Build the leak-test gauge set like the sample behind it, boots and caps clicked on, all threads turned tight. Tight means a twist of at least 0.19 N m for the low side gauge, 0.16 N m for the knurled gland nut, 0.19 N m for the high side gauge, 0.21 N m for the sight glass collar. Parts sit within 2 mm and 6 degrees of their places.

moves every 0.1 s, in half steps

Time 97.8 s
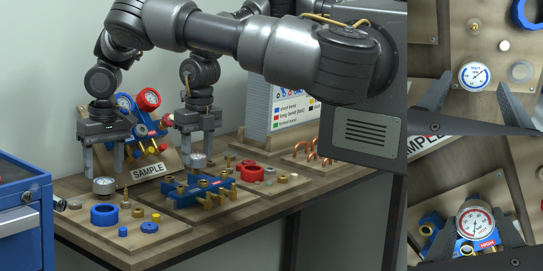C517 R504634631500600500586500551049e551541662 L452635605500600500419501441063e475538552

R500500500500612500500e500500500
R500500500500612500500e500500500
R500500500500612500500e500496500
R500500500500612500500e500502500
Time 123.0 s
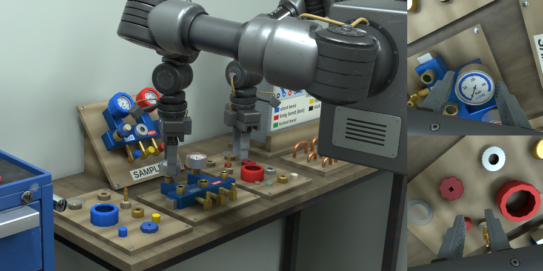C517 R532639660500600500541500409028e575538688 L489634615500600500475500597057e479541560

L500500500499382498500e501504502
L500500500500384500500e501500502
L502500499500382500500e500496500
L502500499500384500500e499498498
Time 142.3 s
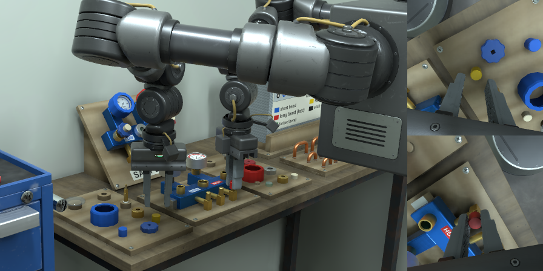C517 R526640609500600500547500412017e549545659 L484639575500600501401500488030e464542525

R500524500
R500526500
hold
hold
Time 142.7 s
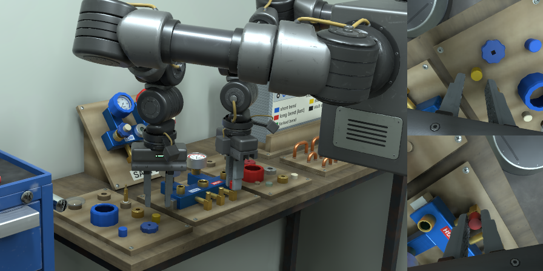C517 R526641609500600500547500412017e549546659 L484639575500600501401500488030e464542525

hold
R502512499
R502502499
R502498499
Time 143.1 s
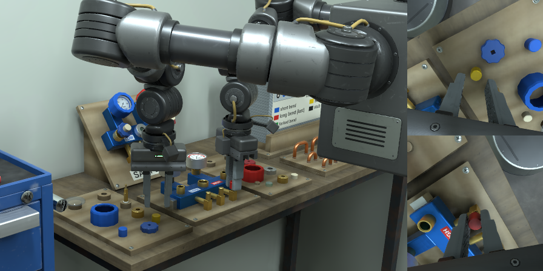C517 R526641609500600500547500412017e549546659 L484640575500600500401500488030e464542525

R502496499
hold
hold
hold
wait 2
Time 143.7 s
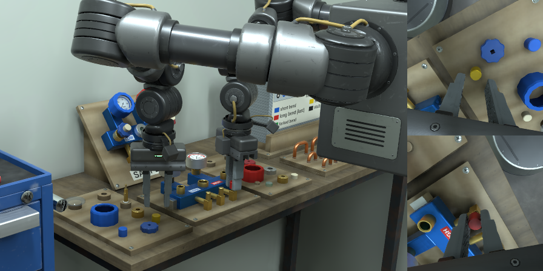C517 R526641609500600500547500412017e549545659 L484639575500600501401500488030e464542525

L500516500
R502498499499500498511 L499532498
L499538498
L500534500
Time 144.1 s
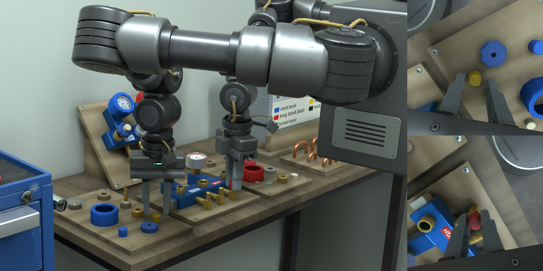C517 R526641609500600500547500412018e549546659 L484644575500600500401500488030e464546525

L503524501
L500514500
hold
hold
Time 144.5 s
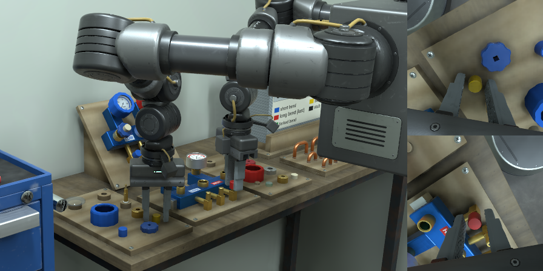C517 R526641609500600500547500412028e549545659 L484648575500600500401500488030e464549526

hold
L502498499500500500479
hold
L500500500
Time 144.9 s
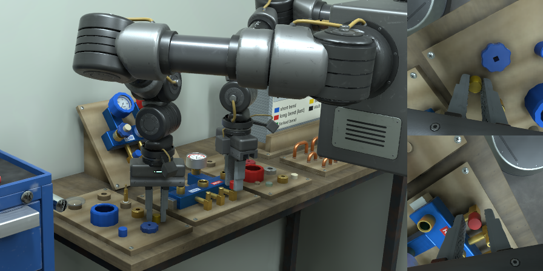C517 R526641609500600500547500412028e549545659 L484648575500600500401500488017e464549526

hold
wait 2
R500490500 L501488502
R501476502501496502500 L505474504
R504462507501478502500 L519464514
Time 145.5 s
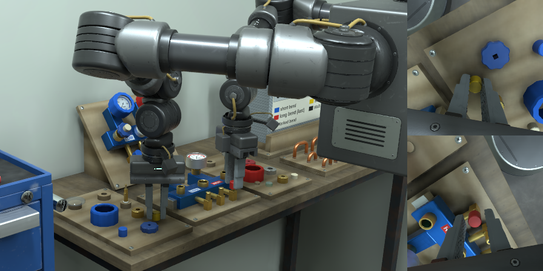C517 R526639609500600500548500412028e549544659 L484645575500600501401500488017e464547526

R514456515500454500500e512450511 L536462527500502500500
R530466533500422500500 L555464541
R548484553500400500500 L567468552497502499500
R557500563500388500500 L574474557497504499500e527482580
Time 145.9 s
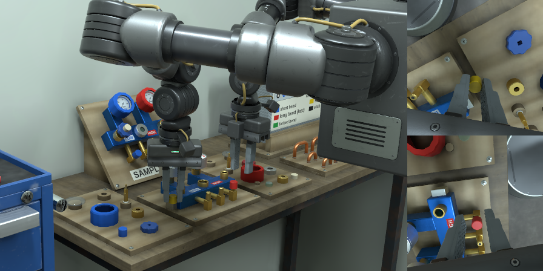C517 R532632615500600500584500446028e554535665 L494638583500600500401500490017e467543536

R560510564499388498500 L575478559e532484579
R558516560500386500500 L575484559502502499500e539488580
R556520557500386500500 L574488557502502499500e542496577
R547518548500386500500 L565490549
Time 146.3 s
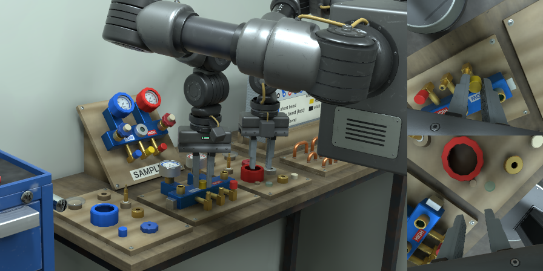C517 R543635628500600500597501524028e563535677 L509634595500600500400500491017e475540552

R540520541502390499500 L555496541500502500500
R527518528502406499500 L537502528500502500500
R514516515500428500500e511508510 L522508517500502500500
R506510506500460500500 L510506505
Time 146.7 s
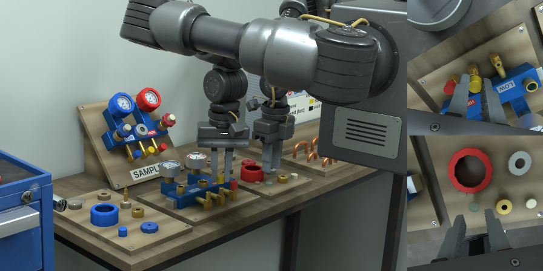C517 R550639635500600500561500579028e569537682 L518635602500600500400500493017e480542561

R501502502500486500500
L500500500
R500500500
hold
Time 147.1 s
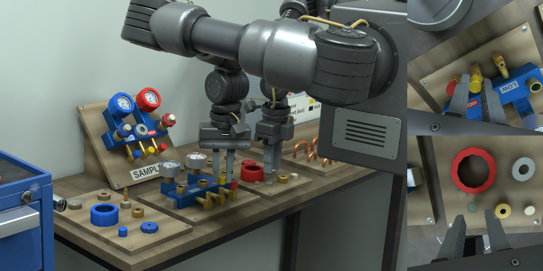C517 R550639635500600500556500583028e569537683 L519635602500600500400500493017e481542561

L499506498
L499512498
L499514498
L500514500
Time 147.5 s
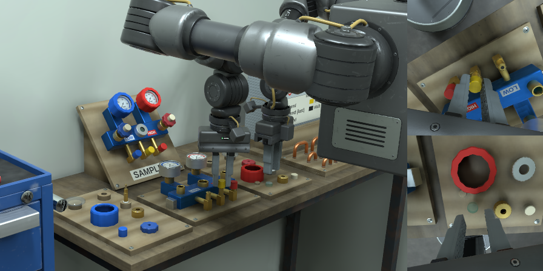C517 R550639635500600500556500583028e569537683 L518637602500600500400500493017e480543561

L500520500
L500528500
L500528500
L500524500
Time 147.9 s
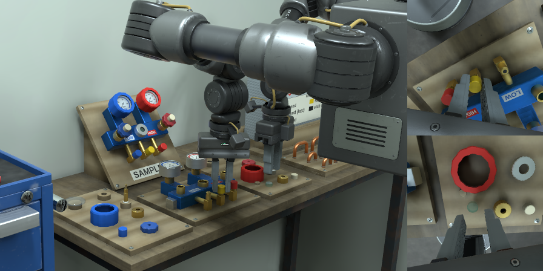C517 R550639635500600500556500583028e569537683 L518640602500600500400500493017e481546562

L500526500
hold
L500526500
hold
hold
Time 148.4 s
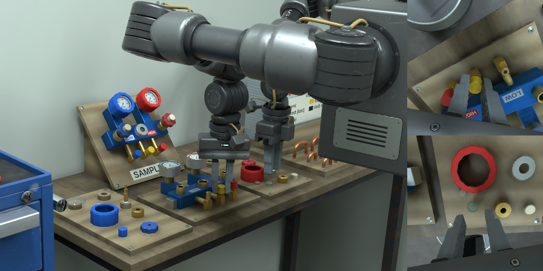C517 R550639634500600500556500583028e569537682 L518641602500600500400500493017e481547562

hold
L502512499
L502504499
L502500499
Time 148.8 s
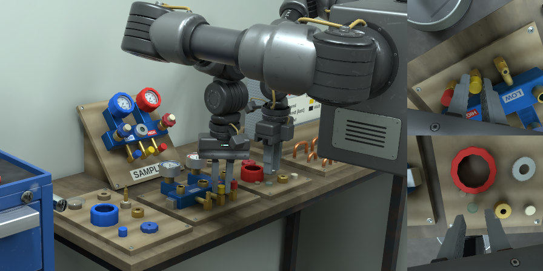C517 R550639635500600500556500583028e569537682 L518641602500600500400500493017e481547562

L502498499
L500496500
hold
hold
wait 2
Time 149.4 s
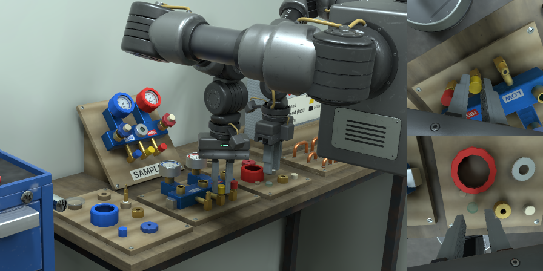C517 R550639635500600500556500583028e569537683 L518641602500600500400500493017e481547562

R499512498 L502498499
R496526498 L502500499500500500511
R496536498
R496536498
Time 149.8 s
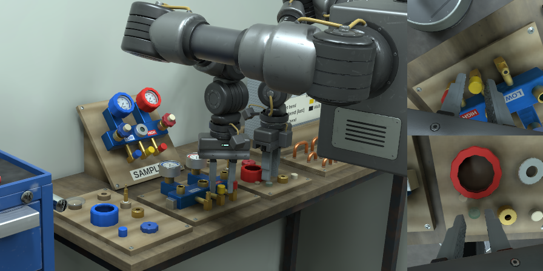C517 R549645635500600500556500583028e568541682 L519641602500600500400500493028e481547562

R499526498 L500500500
R499514498
hold
hold
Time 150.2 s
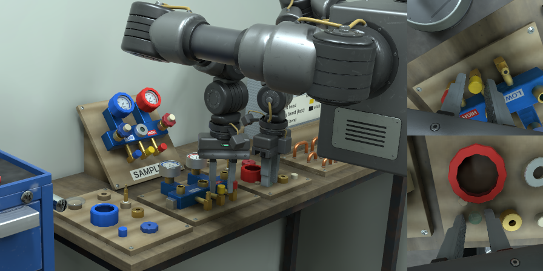C517 R549647634500600500556500583028e567544682 L518641602500600500400500493028e481547562

hold
R500500500500500500484
hold
hold
hold
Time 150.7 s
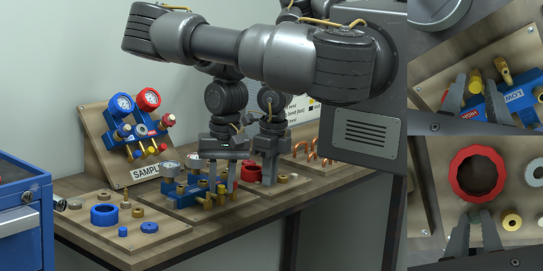C517 R549647634500600500556500583017e567544682 L518641602500600500400500493028e481547562

hold
R500500500500500500495
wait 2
L500486500
R500498500 L499470498e498468497
R500488500 L490452492500502500500e494448487
R498478497500504500500 L479446482500504500500e488430474
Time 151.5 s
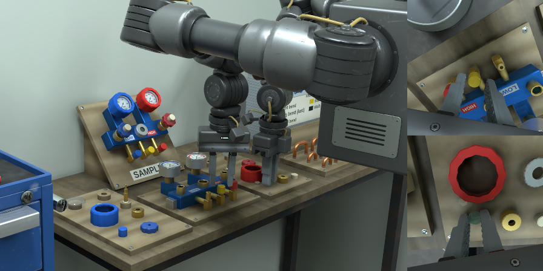C517 R549646634500600500556500583017e567544682 L518635601500600500400500493028e480541561

R484468489500534500500 L456454461e475440450
R465464479500566500500 L435470439500504500500e458462423
R447464470502584499500 L422490426499504498500e450488406
R433468462502588499500 L418502427500504500500e454496406
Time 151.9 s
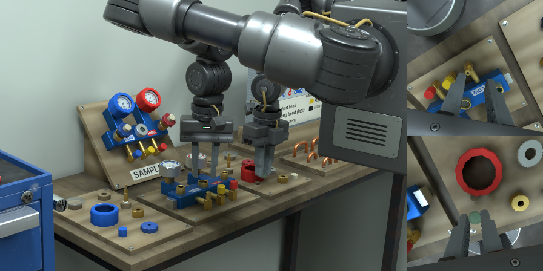C517 R543640631500600500583500555017e564539678 L506629591500600500400500496028e473533547

R428472461500588500500 L419510429500504500500e461500406
R429476460500588500500 L423512431500506500503
R429480460501588502500 L423516431
R428482458501588502500 L420518430498504501500
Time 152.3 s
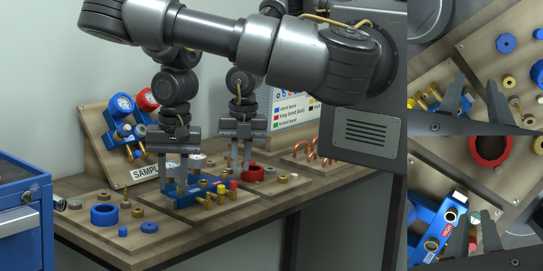C517 R528634623500600500600500496017e556537668 L490631576501600500400501500031e466534527

R424488456500588500500e462506448 L420524427498504501500
R425492458498588501500e463508443 L423526431500506500500
R437498464501586502500e468502447 L436526441
R451506472501584502500e474504452 L448524452500504500500
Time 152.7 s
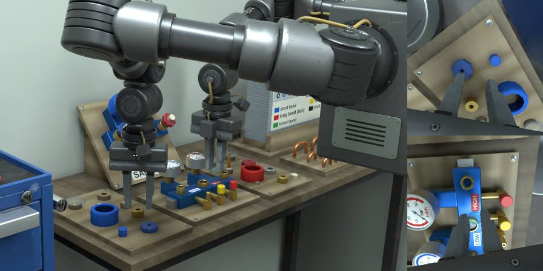C517 R513633614500600500578500438017e548539657 L474636562501600500400501503031e463537510

R468510483500572500500e483508470 L463518469
R483516492500554500500 L478516481499502503500
R493510497498530501500 L490508492499502503500
hold
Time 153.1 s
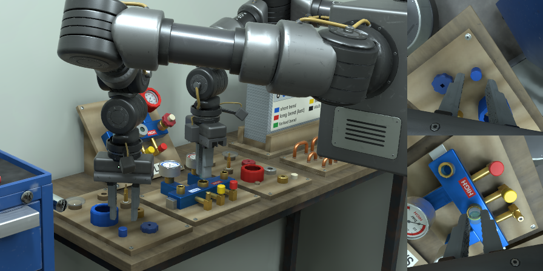C517 R508635611500600500548500412017e546541653 L468640557500600500400500505031e462539505

R502500499501502502500
R502500499
R500500500500500500500
L500500500
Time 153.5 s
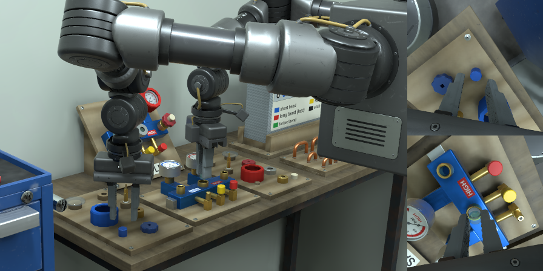C517 R508635611500600500547500412017e546542653 L469640557500600500400500505031e462539505

hold
R501504502
R501510502
R500514500
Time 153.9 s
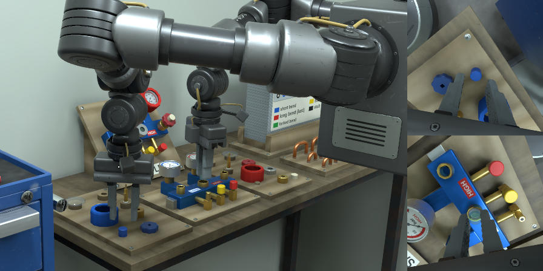C517 R508636611500600500547500412017e546542653 L469640557500600500400500505031e462539505

R500512500
R500508500
R500506500
hold
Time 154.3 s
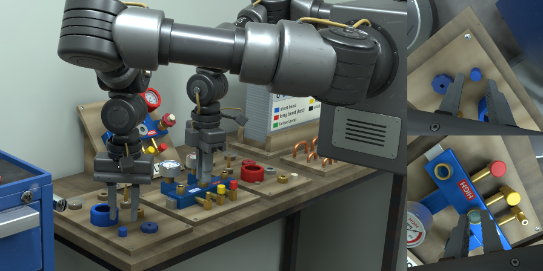C517 R508638611500600500547500412017e546544653 L469640557500600500400500505031e462539505

hold
hold
L498516501
R500500500500500500511 L498530501
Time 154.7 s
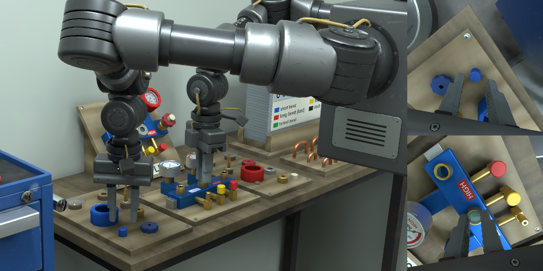C517 R508638611500600500547500412017e545544653 L468642557500600500400500505031e462540505

L498538501
L499534503e498516508
L501524502
L502512499
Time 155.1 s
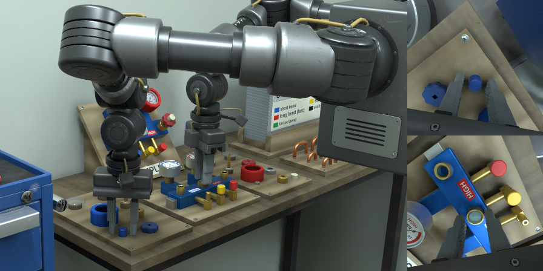C517 R508638611500600500547500412028e545544653 L468648557500600500400500505031e462544507

hold
hold
hold
L501500502500500500478
hold
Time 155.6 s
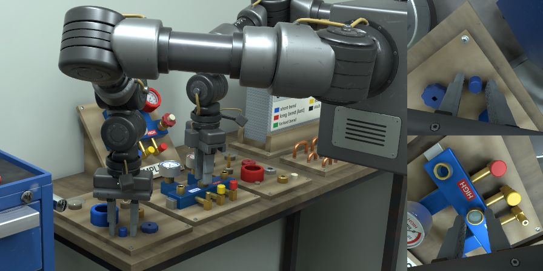C517 R508639611500600500547500412028e545544653 L468648557500600500400500505031e462544507

L500500500
hold
hold
hold
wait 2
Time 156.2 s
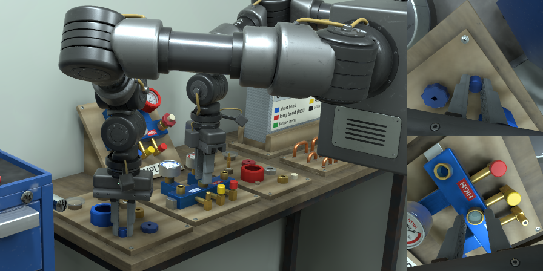C517 R508638611500600500547500412028e545544653 L468648557500600500400500505017e462544507

R504486502 L501486502
R507472507 L506474506
R523470525500504500500 L522466519
R544478546500506500505 L540466534
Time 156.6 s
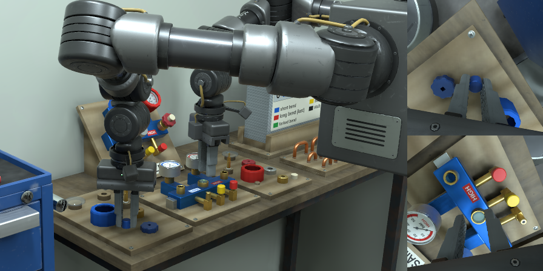C517 R511634615500600500546500411028e547541656 L471643559500600500400500505017e462542508

R561488566500506500500 L557468549
R570496576500508500509e553488580 L568472561e509480570
R575502580499508498500e563492583 L574476564
R578504581499508498504e569496582 L575478566
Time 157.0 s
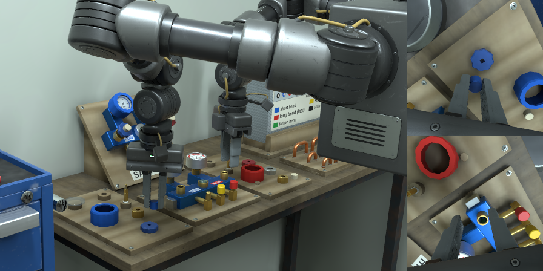C517 R526633630500600500541500409041e558539672 L485637572500600500400500505017e464538521

R577508579500506500500 L574482564
R577510579502506499504 L574486564
R577512579502508499500 L576490563
R573514577500508500500 L573492562
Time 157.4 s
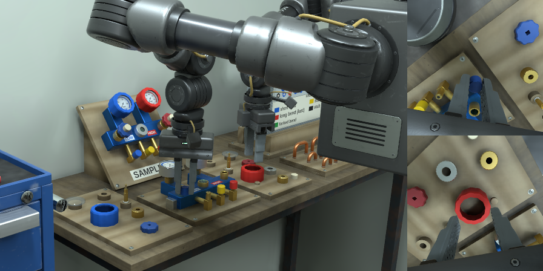C517 R541635647500600500536500407045e574540687 L500635585500600500400500505017e469537539

R565516568499508498500e576506551 L566494555
R552516555499506498500 L553498547
R535514537500506500500 L537504531
R521514522 L522506519e514502526
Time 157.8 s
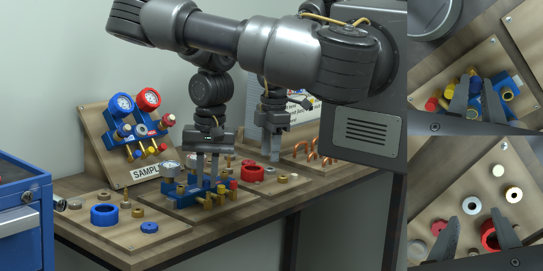C517 R551639657500600499532500405045e588542696 L510635594500600500400500505017e475538552

R509508511502502499500 L510504508502500499500e506498510
hold
hold
hold
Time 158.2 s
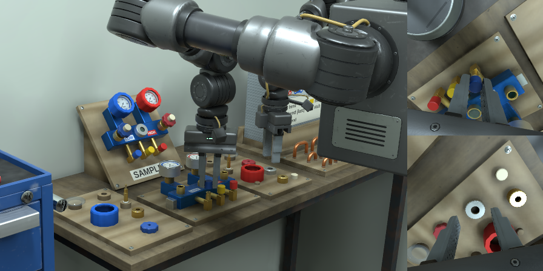C517 R552639658500600500531500405045e589543697 L511635594500600500400500505017e476538553

L500506500
L501512502
L501516502
L500516500
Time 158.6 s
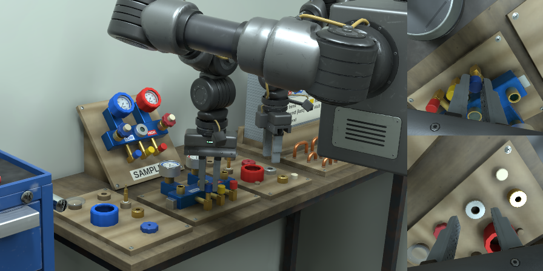C517 R552639658500600500531500405045e589543697 L511638595500600500400500505017e476540554

L500522500
L500528500
L500526500
L500524500
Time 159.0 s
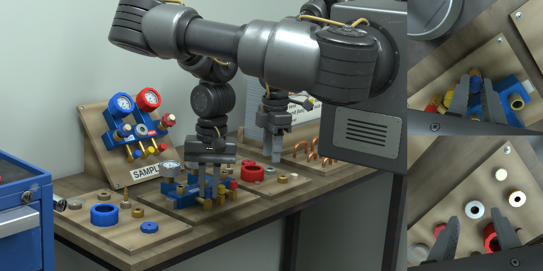C517 R552639657500600500531500405045e589543697 L511641594500600500400500505017e476543554

L500524500
L500526500
hold
hold
hold
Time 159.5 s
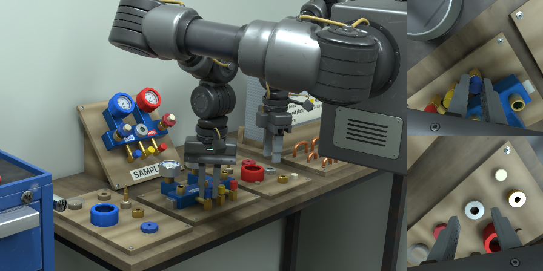C517 R552639657500600500531500405045e589543697 L511641594500600501400500505017e476543554

L500512500
L500504500
L500498500
L500496500
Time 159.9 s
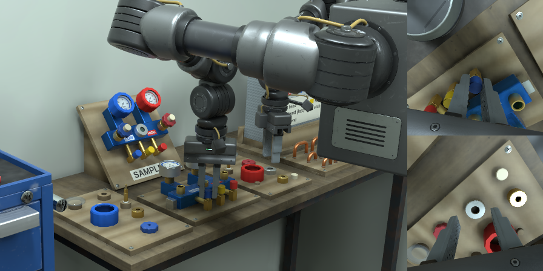C517 R552639658500600500531500405045e589543697 L511641594500600500400500505017e476543554

hold
hold
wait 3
R500516500
R500532500 L500498500500500500511
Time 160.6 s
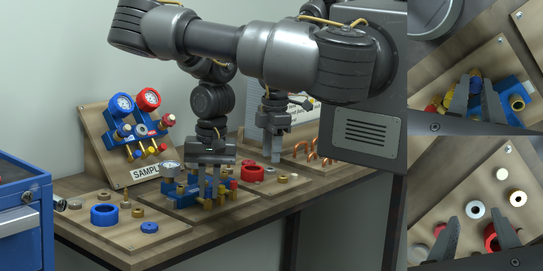C517 R552640658500600500531500405045e589543697 L511641594500600500400500505017e476543554

R502542499
R502538499
R500526500
R499512498
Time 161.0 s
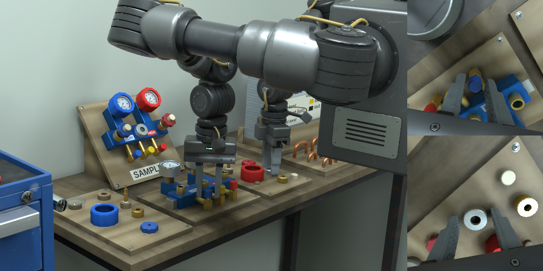C517 R552648658500600500531500405045e588549696 L511641595500600500400500505028e476543554

R499504498
hold
R500500500500500500477
hold
